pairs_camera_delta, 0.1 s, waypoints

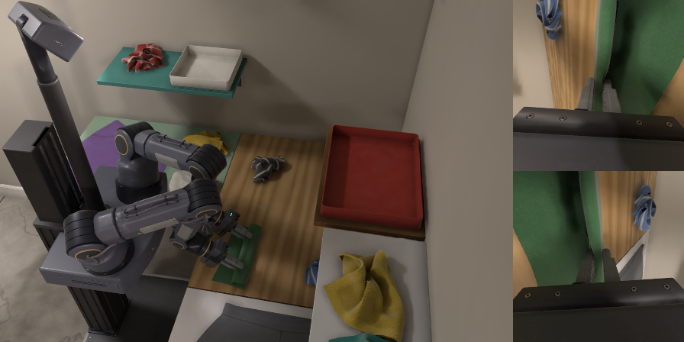R -62 326 1631, 82 51 27, 54 -51 -67, 12. L -33 236 1724, 81 54 25, -54 50 67, 12. Base. Camera 2154, -2 -71 -70

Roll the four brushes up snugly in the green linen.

R: position x=-4 y=+1 z=+3 rotation rx=+0.1 ry=-0.4 rz=+0.4 grip=-3 | L: position x=-4 y=+2 z=+3 rotation rx=+0.1 ry=-0.5 rz=+0.6 grip=-2 | base forward=+0 left=+0 turn_left=+0.0
